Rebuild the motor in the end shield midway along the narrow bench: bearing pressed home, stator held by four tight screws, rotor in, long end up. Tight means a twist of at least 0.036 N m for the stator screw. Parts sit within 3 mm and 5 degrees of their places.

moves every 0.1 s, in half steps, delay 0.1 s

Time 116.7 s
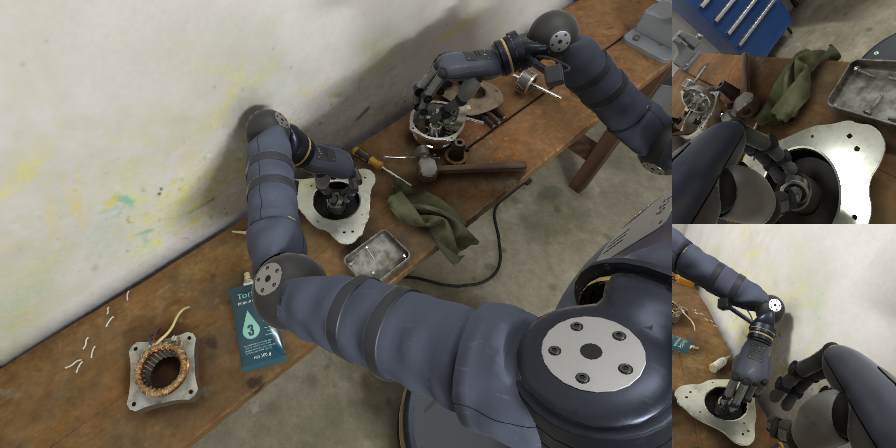C558 R535650397454587479411454505010t515534625i524560626m507559626r490540566l478539560e641663388 L494691383502600500402502481011t515462625i523436625m506436626r490460566l479461560e482633306

Lt501494497i500504499m500504498r500500498l500499498
Lt501493497m500505498r500500497l501500497
Lt501492498i500504499l501500497
Lr500500497l501500497
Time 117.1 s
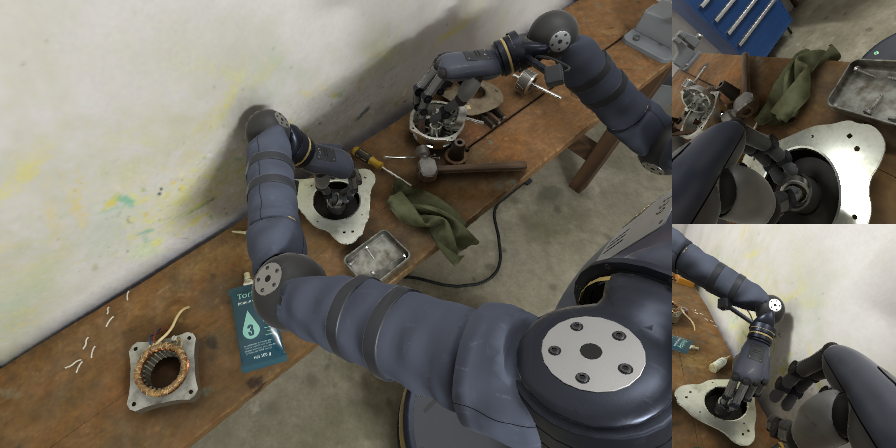C558 R535650397454587479411454505010t515534625i524560626m507559626r490540566l478539560e641663388 L494691383502600500402502481008t515461624i524438625m506438625r490460563l479461557e482633306

L500500500t501493498i499503499r500500497
L498500501l500500498
L497500499r500500497l500500498
hold
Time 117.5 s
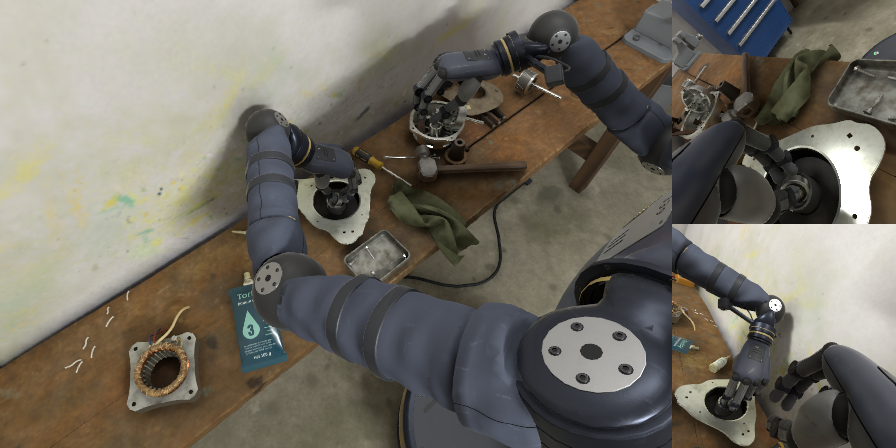C558 R535650397454587479411454505010t515534625i524560626m507559626r490540566l478539560e641663388 L493690383502600500402502481008t515460624i523437625m506438625r491460560l479461554e482632306

Li500504499r500499497l500499498
Ll500499498
Lt500493497
Lr499499499l500499499
Lm500504499r499499499l500499499
